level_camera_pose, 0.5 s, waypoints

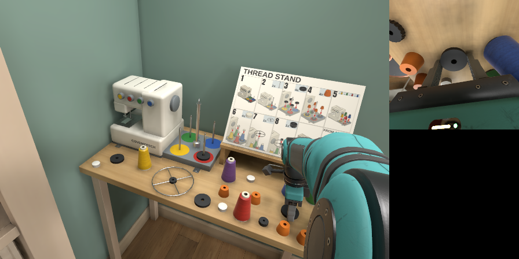R 338 618 546, 13 99 -5, 34 0 94, 54. Base. Camera 632, 2 51 86, 100 -4 0
R585654387513599495534500594054 B500500500

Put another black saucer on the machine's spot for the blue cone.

R579644388513599495536500593048
